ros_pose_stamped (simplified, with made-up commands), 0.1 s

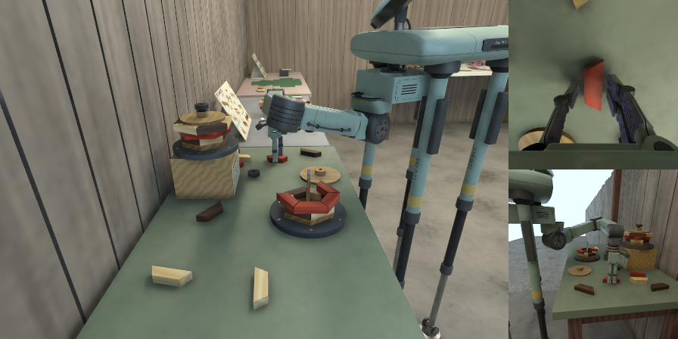R 468 -267 29, 0 0 -100, -50 -87 0, 47. Base. Camera 882 895 531, -24 -88 -42, -96 28 -4
pose: {position: {x: 0.4684, y: -0.2675, z: 0.0289}, orientation: {x: 0.966, y: -0.257, z: 0.000, w: 0.002}}
gripper: {position: 0.0472}
base: {forward: 0.0000, left: 0.0000, turn_left: 0.000}

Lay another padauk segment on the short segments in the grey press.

pose: {position: {x: 0.4684, y: -0.2675, z: 0.0229}, orientation: {x: 0.966, y: -0.257, z: 0.001, w: 0.003}}
base: {forward: -0.0001, left: 0.0000, turn_left: 0.000}
